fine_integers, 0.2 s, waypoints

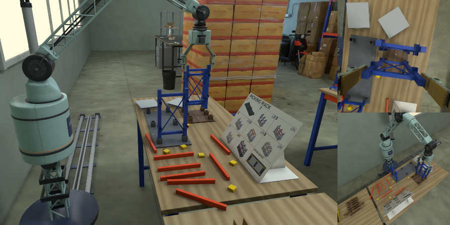R 941 -10 328, 1 0 -100, 100 -9 1, 157. Base. Camera 294 -1469 658, 28 89 -37, 96 -29 1
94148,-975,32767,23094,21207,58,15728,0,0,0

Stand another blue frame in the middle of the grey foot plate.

89938,-2360,33129,23090,21291,27,14650,9,20,-2
